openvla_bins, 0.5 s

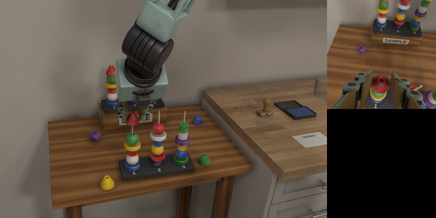R -94 14 1006, -18 44 88, 97 -8 24, 42. Base. Camera 720, 5 -88 -47

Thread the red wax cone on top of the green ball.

126 153 142 128 128 128 54 128 128 128
